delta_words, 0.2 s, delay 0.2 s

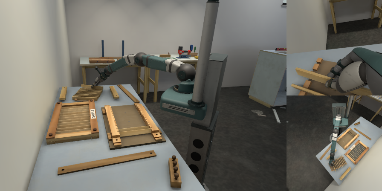R -416 570 1590, -70 69 -20, 2 30 95, 2, tips 15 39 125, 21 55 125, 4 56 126. Base. Camera 617, 2 37 93, 100 -5 0

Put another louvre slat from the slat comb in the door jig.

R right 23 up 47 near 34 tipnear 2 cw 1 close 2t501509497i499494498m500495498 B500500500
